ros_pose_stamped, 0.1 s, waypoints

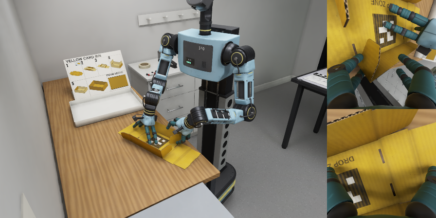R 480 -61 1, 29 -7 -95, -23 -97 0, 112, tips 19 -95 113, 19 94 113, -19 95 112, -19 -95 112. L 396 94 52, -2 -66 -75, -3 -75 66, 73, tips 19 43 131, 19 -46 131, -19 -43 131, -19 43 131. Base. Camera 1099 745 753, -60 -62 -50, -70 71 -4
right_pose: {position: {x: 0.4799, y: -0.0607, z: 0.0013}, orientation: {x: 0.981, y: -0.116, z: 0.152, w: 0.018}}
right_gripper: {position: 0.1117}
right_thumb: {thumb_x: 0.0187, thumb_y: -0.0946, thumb_z: 0.1127}
right_index: {index_x: 0.0186, index_y: 0.0938, index_z: 0.1133}
right_middle: {middle_x: -0.0186, middle_y: 0.0947, middle_z: 0.1124}
right_ring: {ring_x: -0.0186, ring_y: -0.0954, ring_z: 0.1119}
left_pose: {position: {x: 0.3963, y: 0.0939, z: 0.0523}, orientation: {x: 0.935, y: -0.015, z: -0.005, w: 0.353}}
left_gripper: {position: 0.0727}
left_thumb: {thumb_x: 0.0186, thumb_y: 0.0430, thumb_z: 0.1315}
left_index: {index_x: 0.0186, index_y: -0.0459, index_z: 0.1310}
left_middle: {middle_x: -0.0186, middle_y: -0.0430, middle_z: 0.1315}
left_ring: {ring_x: -0.0186, ring_y: 0.0426, ring_z: 0.1312}
base: {forward: 0.0000, left: 0.0000, turn_left: 0.000}

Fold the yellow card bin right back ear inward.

right_pose: {position: {x: 0.4803, y: -0.0614, z: -0.0067}, orientation: {x: 0.981, y: -0.118, z: 0.154, w: 0.020}}
right_thumb: {thumb_x: 0.0187, thumb_y: -0.0940, thumb_z: 0.1129}
right_index: {index_x: 0.0186, index_y: 0.0949, index_z: 0.1122}
right_middle: {middle_x: -0.0186, middle_y: 0.0892, middle_z: 0.1169}
right_ring: {ring_x: -0.0186, ring_y: -0.0898, ring_z: 0.1168}
left_pose: {position: {x: 0.3944, y: 0.0539, z: 0.0557}, orientation: {x: 0.936, y: -0.022, z: -0.006, w: 0.350}}
left_gripper: {position: 0.0698}
left_thumb: {thumb_x: 0.0186, thumb_y: 0.0426, thumb_z: 0.1314}
left_index: {index_x: 0.0186, index_y: -0.0429, index_z: 0.1314}
left_middle: {middle_x: -0.0186, middle_y: -0.0428, middle_z: 0.1315}
left_ring: {ring_x: -0.0186, ring_y: 0.0426, ring_z: 0.1310}
base: {forward: 0.0000, left: 0.0000, turn_left: -0.001}
